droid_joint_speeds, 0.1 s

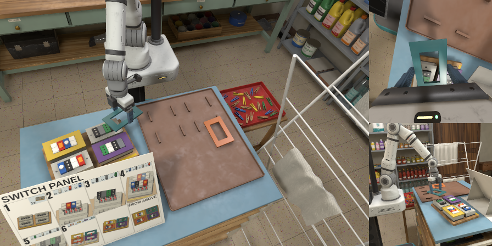R joints 21 12 130 2 35 -140, 425 -139 971, 6 -1 -100, 88 46 5, 85. Torso joints 505. Base. Camera 1052 -190 1779, -51 28 -81, 35 93 10

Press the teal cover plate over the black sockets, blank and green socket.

[0.48, 0.23, -0.24, 0.28, 0.07, -0.15, 0.31, 0.000, 0.000, 0.000, 0.00]
